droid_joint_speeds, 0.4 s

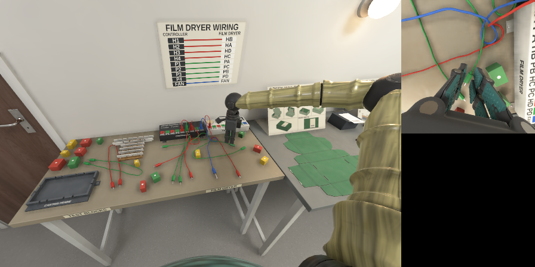R joints 121 56 47 105 102 72 -14, 719 -377 54, -1 -3 -100, 81 -59 1, 18. Torso joints 599. Base. Head -17 38. Camera 133 -25 610, 75 -23 -61, -29 -96 0

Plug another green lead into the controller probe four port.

[-0.02, -0.08, 0.02, -0.03, 0.03, -0.01, 0.03, 0.84, 0.000, 0.000, 0.000, 0.000, 0.00, 0.00]
